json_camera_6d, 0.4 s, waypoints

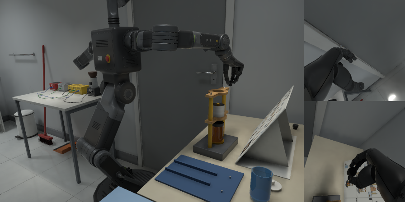R 397 -100 1071, 7 96 29, 87 -20 46, 20, tips 15 28 124, 24 63 125, 6 62 125, -10 43 56, -22 42 51. L -223 -325 1814, 5 96 27, -70 23 -68, 70, tips 15 -4 124, 24 -89 126, 6 -90 126, -10 -40 66, -22 -39 59. Base. Camera 503, -5 -96 -27
{"right": {"position": [0.397, -0.100, 1.071], "rotation": [-0.493, -0.218, 0.842, 0.867, -0.197, 0.457], "gripper": 0.020, "thumb": [0.015, 0.028, 0.124], "index": [0.024, 0.063, 0.125], "middle": [0.006, 0.062, 0.125], "ring": [-0.010, 0.043, 0.056], "little": [-0.022, 0.042, 0.051]}, "left": {"position": [-0.223, -0.325, 1.814], "rotation": [0.716, 0.150, -0.682, -0.696, 0.227, -0.681], "gripper": 0.070, "thumb": [0.015, -0.004, 0.124], "index": [0.024, -0.089, 0.126], "middle": [0.006, -0.090, 0.126], "ring": [-0.010, -0.040, 0.066], "little": [-0.022, -0.039, 0.059]}, "base": [0.000, 0.000, 0.000]}

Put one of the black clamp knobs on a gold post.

{"right": {"position": [0.344, -0.126, 0.990], "rotation": [-0.583, -0.204, 0.786, 0.810, -0.216, 0.545], "gripper": 0.005, "thumb": [0.016, 0.041, 0.121], "index": [0.023, 0.054, 0.123], "middle": [0.006, 0.057, 0.123], "ring": [-0.011, 0.042, 0.056], "little": [-0.022, 0.042, 0.051]}, "left": {"position": [-0.223, -0.325, 1.814], "rotation": [0.716, 0.151, -0.681, -0.696, 0.227, -0.681], "gripper": 0.071, "thumb": [0.015, -0.004, 0.124], "index": [0.024, -0.089, 0.126], "middle": [0.006, -0.090, 0.126], "ring": [-0.010, -0.040, 0.065], "little": [-0.021, -0.039, 0.059]}, "base": [0.000, 0.000, 0.000]}
